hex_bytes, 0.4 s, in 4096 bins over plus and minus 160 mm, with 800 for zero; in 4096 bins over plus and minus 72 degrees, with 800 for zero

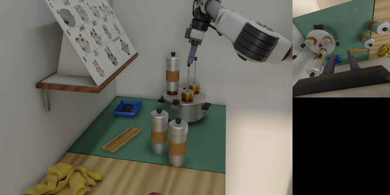R 173 312 1148, -20 98 5, -24 0 -97, 37. Base. Camera 633, 0 38 92, 100 1 0

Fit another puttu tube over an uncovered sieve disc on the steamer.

8DBD9C7CC7F36667E53C0800800800
